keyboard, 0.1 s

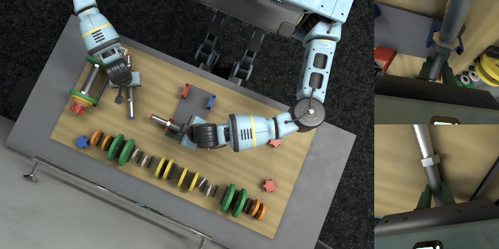R -239 1133 290, 0 100 0, -100 0 -7, 24. L -24 1080 105, -38 91 17, -41 0 -91, 24. Base. Camera 1160, -1 99 12, 100 1 0

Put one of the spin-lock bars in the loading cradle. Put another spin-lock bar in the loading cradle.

R> x24 L> z13
